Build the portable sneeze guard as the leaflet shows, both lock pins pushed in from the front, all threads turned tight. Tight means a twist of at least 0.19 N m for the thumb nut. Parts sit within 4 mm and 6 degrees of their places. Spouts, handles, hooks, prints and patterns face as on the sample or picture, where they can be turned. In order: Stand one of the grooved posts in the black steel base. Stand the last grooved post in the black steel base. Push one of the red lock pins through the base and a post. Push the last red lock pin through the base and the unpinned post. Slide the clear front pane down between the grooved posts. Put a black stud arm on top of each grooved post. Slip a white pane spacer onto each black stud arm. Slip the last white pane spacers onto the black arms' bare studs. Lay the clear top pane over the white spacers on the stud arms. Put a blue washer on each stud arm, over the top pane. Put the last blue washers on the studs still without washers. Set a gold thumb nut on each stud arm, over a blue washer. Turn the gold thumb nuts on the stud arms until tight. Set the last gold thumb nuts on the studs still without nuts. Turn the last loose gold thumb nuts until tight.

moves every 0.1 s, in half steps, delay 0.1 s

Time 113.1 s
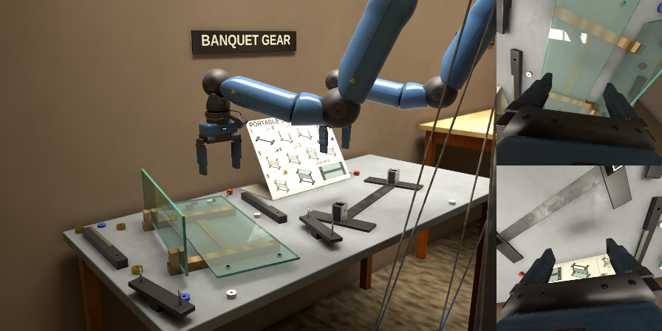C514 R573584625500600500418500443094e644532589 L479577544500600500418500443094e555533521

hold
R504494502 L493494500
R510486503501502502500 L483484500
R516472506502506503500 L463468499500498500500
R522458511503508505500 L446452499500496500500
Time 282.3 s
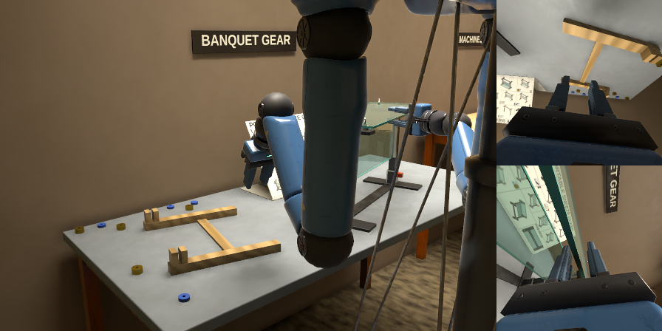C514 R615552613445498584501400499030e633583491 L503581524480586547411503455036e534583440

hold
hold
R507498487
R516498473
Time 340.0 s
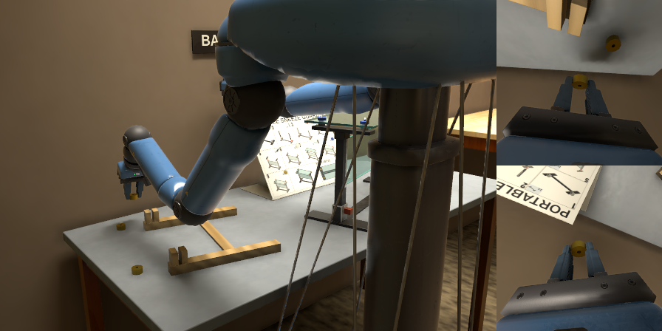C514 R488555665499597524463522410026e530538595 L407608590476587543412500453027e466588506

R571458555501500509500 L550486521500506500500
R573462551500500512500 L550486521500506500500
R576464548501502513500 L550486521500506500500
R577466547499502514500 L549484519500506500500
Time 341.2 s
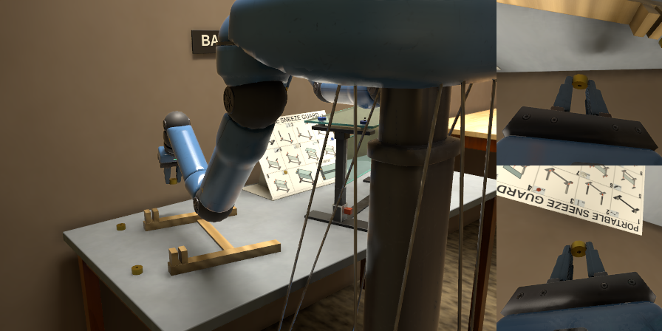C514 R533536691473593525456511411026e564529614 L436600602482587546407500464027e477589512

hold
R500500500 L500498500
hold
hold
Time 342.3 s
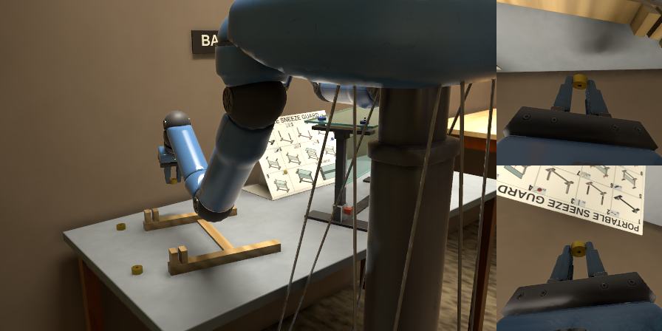C514 R533536692473593525456511411026e565528614 L436600602482587546407500464027e477589512

B486488508
B481484511
B476480513
B471476516
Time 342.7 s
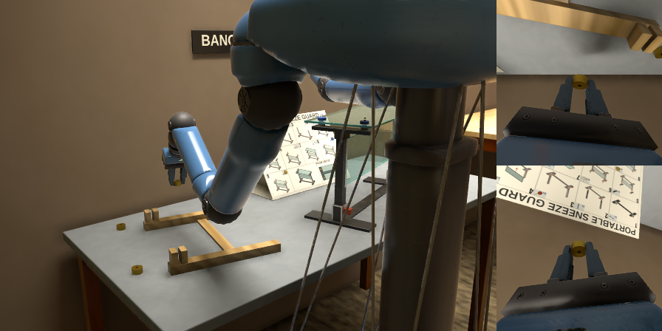C514 R536536689473593524459511410026e569528613 L441601597481587546408500461027e483589509

B467472519
B464469521
B462467523
B459465524
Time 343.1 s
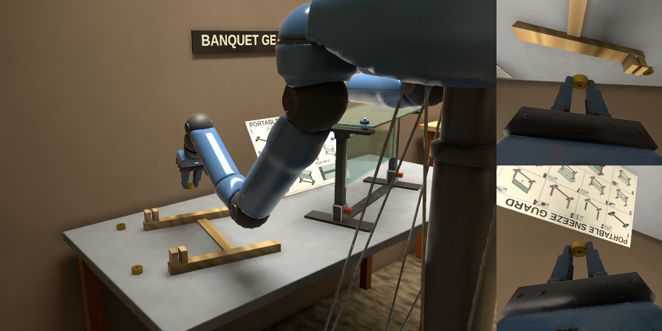C514 R542536685471593523463511408026e579528610 L452600588478587545410500457027e500589501

R502498499 B458464525
B457463525
B457463526
B458463525
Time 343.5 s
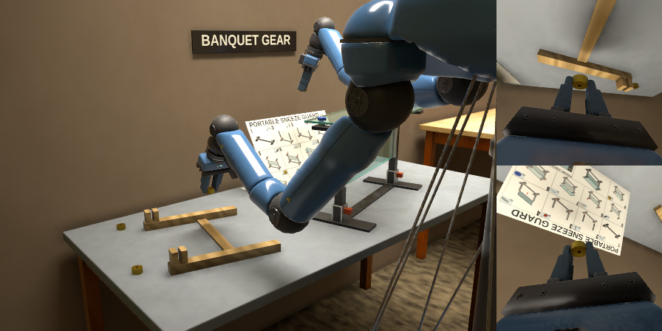C514 R551536678469593520472511405026e593528607 L470600574475587543414500449027e522589493

B459464524
B461466523
L500500500 B463469522
B467472519
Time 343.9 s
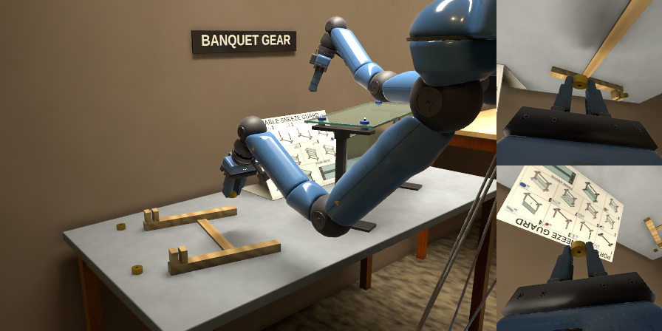C514 R560536673468593518479511403026e607528606 L487600563471587541418500443027e545589486

B471476517
B476479515
B480483512
B485488508
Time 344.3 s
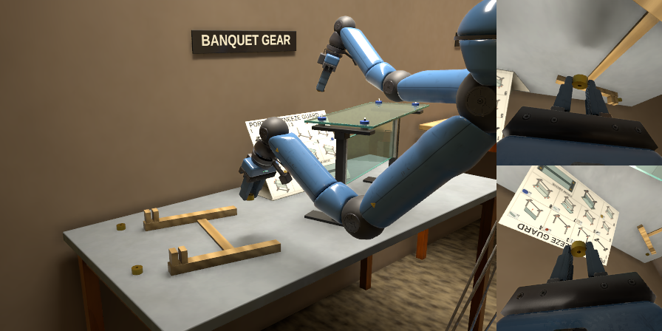C514 R566536670467593516484511402026e617528605 L499600556469587539421500439027e562589482

B490493505
hold
hold
hold
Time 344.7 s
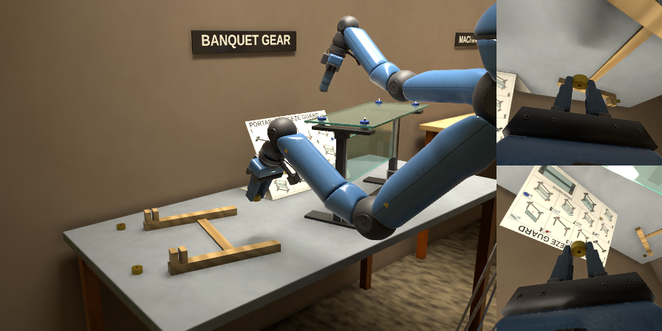C514 R568536669467593516485511402026e621528605 L502600555469587539422500438027e568589481

hold
hold
hold
hold
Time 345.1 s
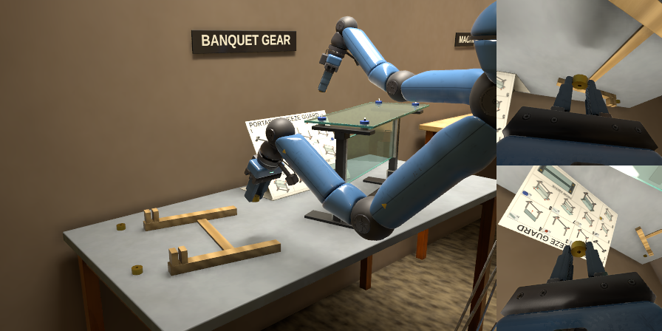C514 R567536669467593515485511402026e621528605 L502600555469587539422500438027e567589481

hold
hold
R500496500 L500498500
R502490500e500492500 L502490500e500492500
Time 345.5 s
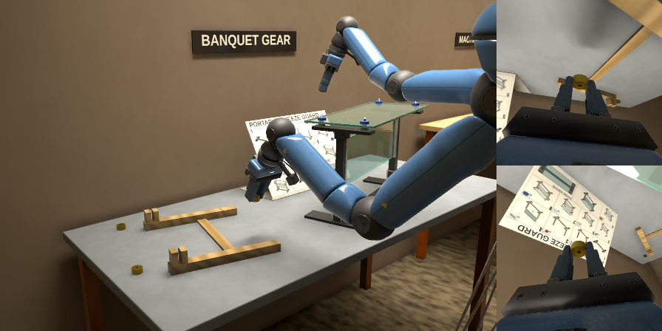C514 R568536669467593516485511402026e621528605 L502600555469587539422500438027e568589481

R502480500e500482500 L502480500e500482500
R501470498e500472500 L500470498e500470500
R501462498e500464500 L500462498e500462500
R500454498e500456500 L500454500e500458500
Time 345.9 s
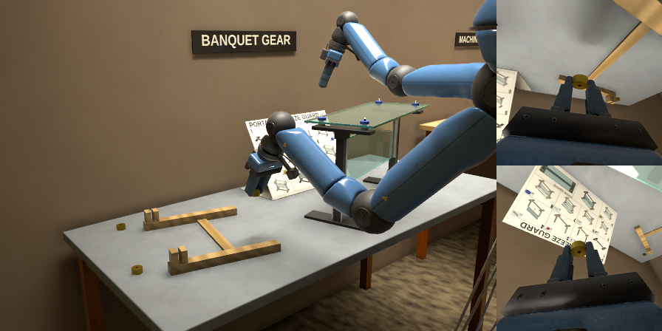C514 R568531669467593516485511402026e621524605 L502595555469587539422500438027e568585481

R500448500e500450500 L502448500e497456503
R500450500e500452500 L502448500e497456503
R502456500e500458500 L500454500e498458500
R502458500e500460500 L500460500e500460500
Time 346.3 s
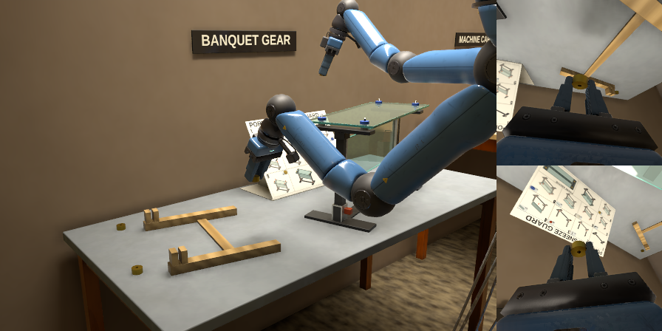C514 R568521669467593516485511402026e621514605 L502586555469587539422500438027e567575482

R502458500e500460500 L500460500e500460500
R500460498e500462500 L500460498e500460500
R500458498e500460500 L501458498e500460500
R500460498e500462500 L502460500e502460500
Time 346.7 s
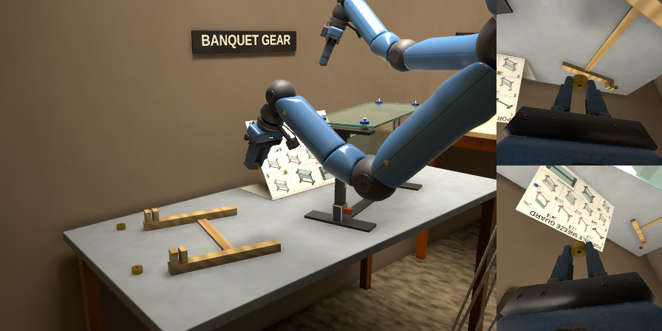C514 R568511669467593516485511402026e621505605 L502576555469587539422500438027e567566482

R502458500e500460500 L500460500e500460500
R502460500e500462500 L500460500e500460500
R502460500e500460500 L500458500e500460500
R500458500e500458500 L502458500e500460500
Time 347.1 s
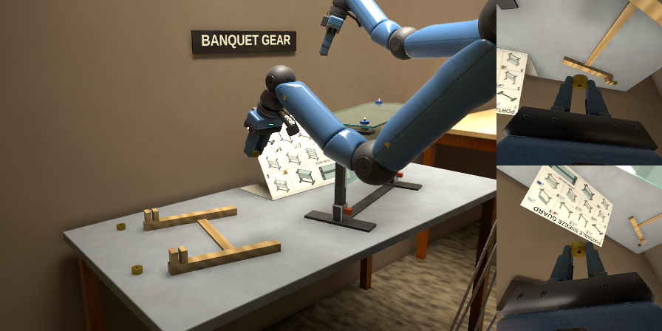C514 R568502669467593516485511402026e621496605 L502567555469587539422500438027e567558482

R500460500e500460500 L501460498e500460500
R501458498e500460500 L500458498e500460500
R501458498e500460500 L500458500e500460500
R500460500e500460500 L500460500e500460500
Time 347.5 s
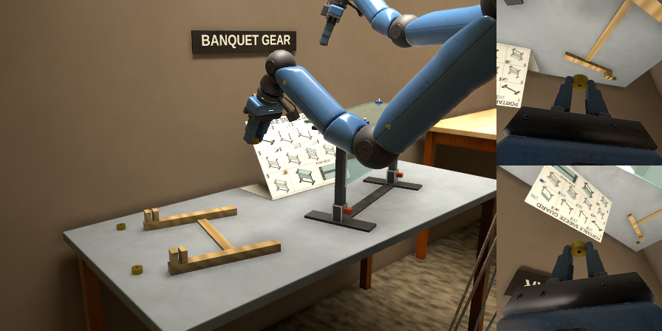C514 R568493669467593516485511402026e621487605 L502558555469587539422500438027e567549482

R500458500e500460500 L502460500e500460500
R502458500e500460500 L501458498e500460500
R501458498e500460500 L500458500e500460500
R501462498e500462500 L500462500e500460500
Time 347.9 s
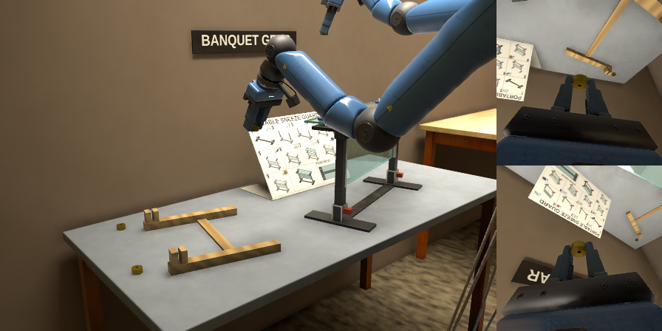C514 R568485669467593516485511402026e621478605 L502549555469587539422500438027e567540482

R500468500e500468500 L502468500e503462497
R500478500e500476500 L501478498e503472497
R500488500 L500488498e501486498
hold
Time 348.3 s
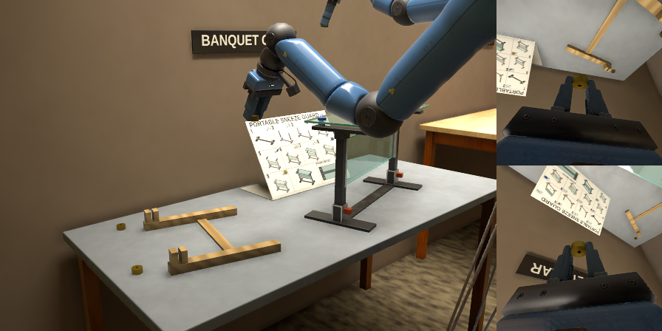C514 R568479669467593516485511402026e621471605 L502543555469587539422500438027e568532481

L500498500
hold
R501496498
hold
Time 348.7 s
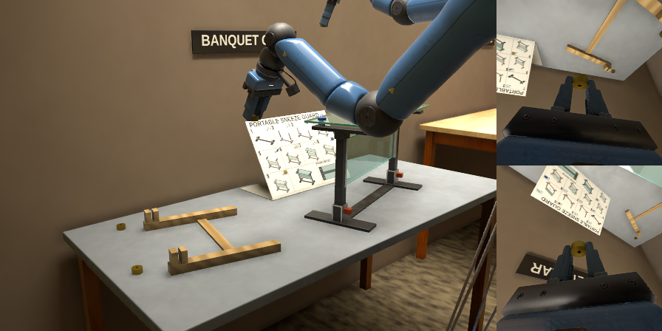C514 R567479670467593515485511402026e621471605 L502543555469587539422500438027e568531481

R508504500500498500500 L507496502
R516516508500494498500 L517496510500502500500
R531536517497490497500 L532496523500504500500
R549556523497486495500 L548494536500508500500
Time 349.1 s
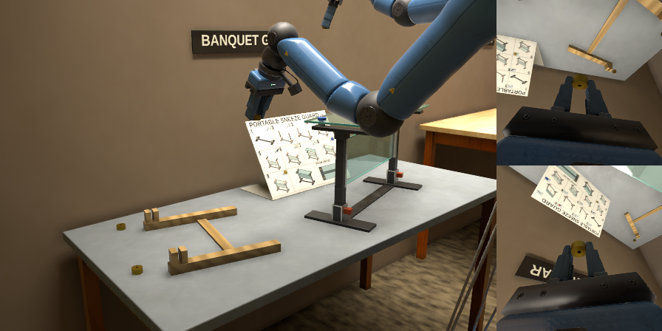C514 R569480670467593515487511401026e622472606 L503543556469587539421500438027e568531482

R562568528496482493500 L558494543500510500500
R564570527494480493500 L562492544500508500500
R566570525495482495500 L562492542500508500500
R565570523497482495500 L562492542500510500500
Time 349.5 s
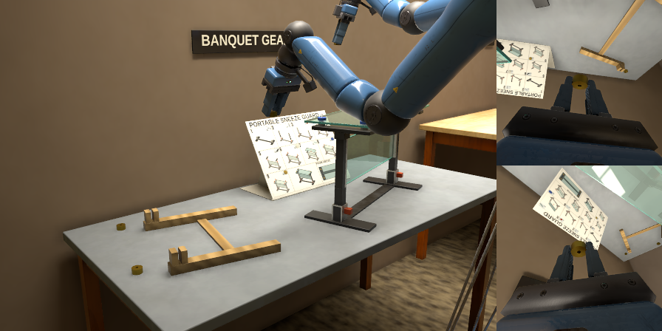C514 R581495676470595507500508400026e629478609 L515542565472587541418500443027e573532485

R564570519497482495500 L562494542500510500500
R564568517497482497500 L561494540500508498500
R568570516497482497500 L561492540501508498500
R570570516497482497500 L562492542502510500500
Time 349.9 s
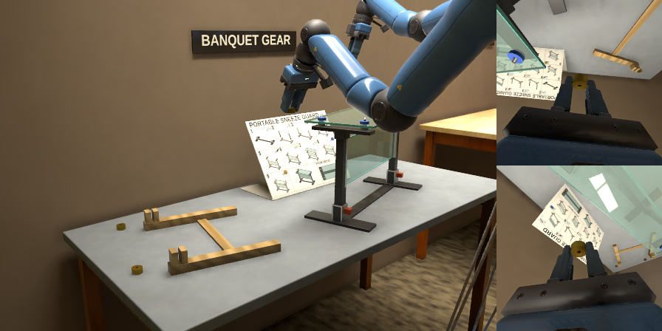C514 R597513681473596500516504401026e637484611 L530540575475587542414500449027e578531490

R569570514497482497500 L562494542500510500500
R569568512498482499500 L563494540500508500500
R568568510498482499500 L563494540500508500500
R570566508498482499500 L561496540502508501500
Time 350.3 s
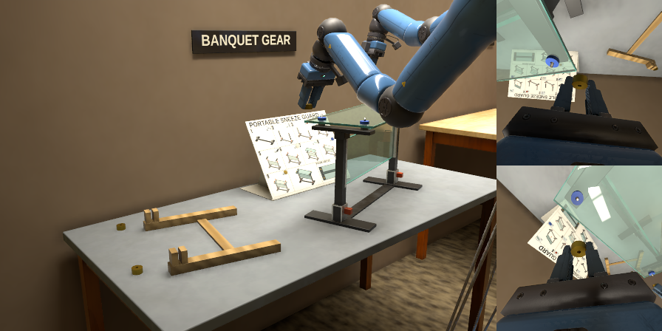C514 R613529684475597493530501405026e646489612 L544540585478587544411500455027e583529495

R559556504500486498500 L551498533502508501500
R542542502500490498500 L538502521500506500500
R525522500500494500500 L521502511
R508504500 L507500504
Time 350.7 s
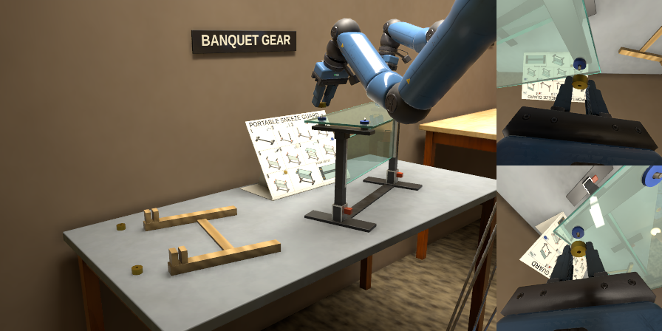C514 R624540685476597490540500408026e652491613 L554540591480587546409500460027e588528498

hold
R500498498
hold
hold
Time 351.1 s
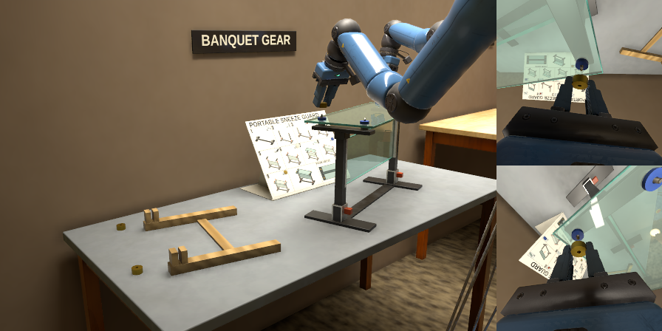C514 R624541685476597490540500408026e653491613 L555540592480587546408500460027e588527498

hold
hold
L500500498
hold
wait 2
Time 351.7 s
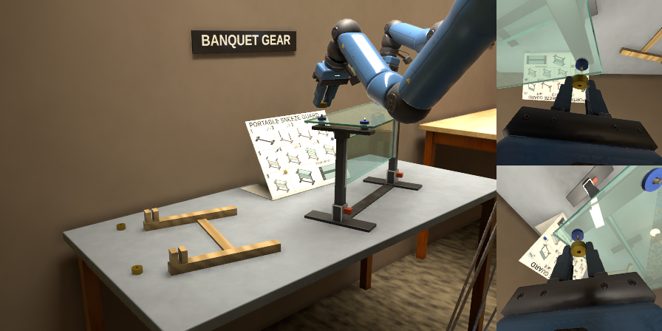C514 R625541685476597490540500408026e653492613 L555540592480587546408500460027e588528498

hold
R500502500 L500504498
R500508500 L500508500
R500510500 L500510500
R502510500 L500510500
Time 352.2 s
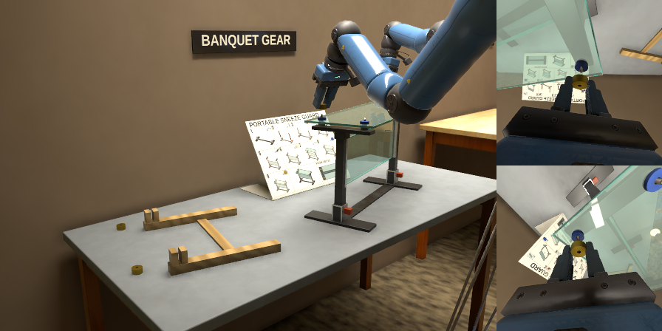C514 R625542685476597490540500408026e653491613 L555541592480587546408500460027e588528498

R502510500500498498500 L500510500
R502510500 L500510500
R500508500500500500500 L500510498
R500510498 L500510498
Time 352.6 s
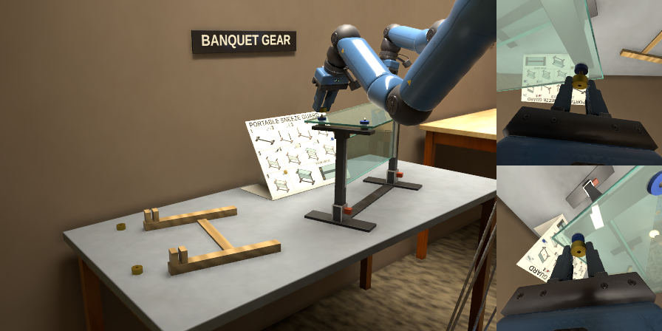C514 R625544685477597489541500409026e653491613 L554543592480587546408500460027e589529497

R500510498 L500510500
R500508500 L500510500
R500508500 L501508498
R500506500 L501506498
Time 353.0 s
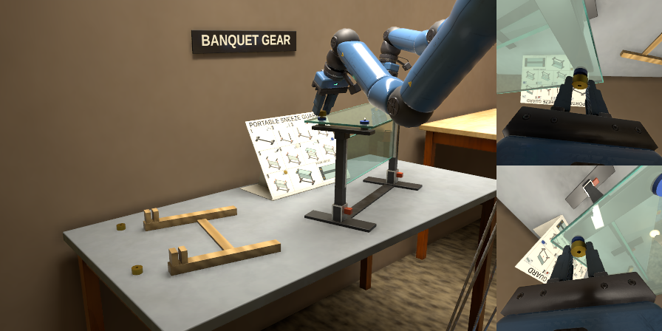C514 R625547685477597489540500409026e653491613 L554546592480587546408500460027e589529496

L500504500
hold
hold
R500502500500500500510 L500502500500502500510
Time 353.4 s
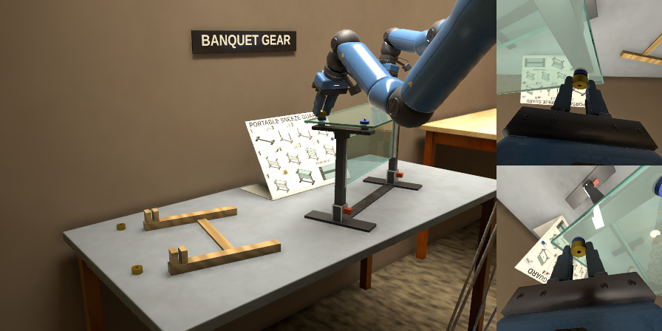C514 R625547685477597490540500408026e653491613 L554547592480587546409500460027e589530496

hold
hold
hold
hold
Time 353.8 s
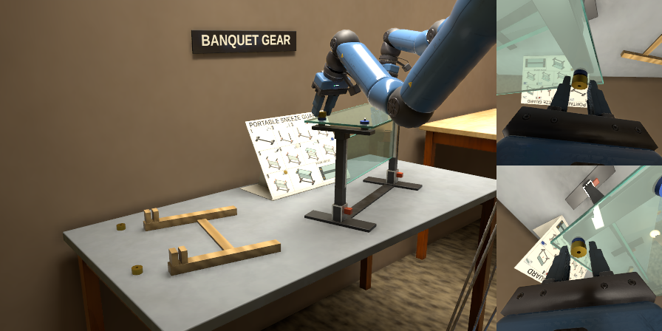C514 R625548685477597489540500409036e653491613 L554547592480587546408500460037e589530496

hold
hold
hold
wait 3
R502498500502500493500 L501500498493500498500
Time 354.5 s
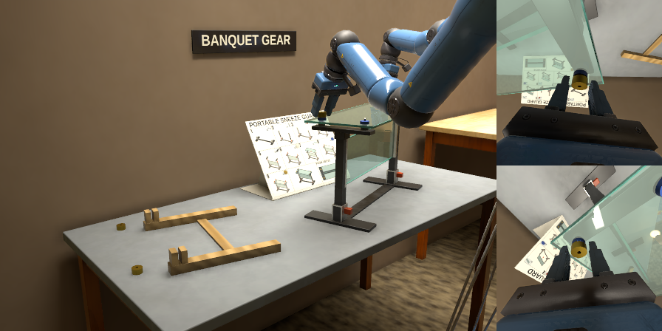C514 R625548685477597490540500408036e653491613 L554547592480587546408500460037e589530496

R502500500507500486500 L501502498486500495500
R502502500509500477500 L500502498479500491500
R502502501512500472500 L499504496472500486500
R502498501511500477500 L501502496468500485500
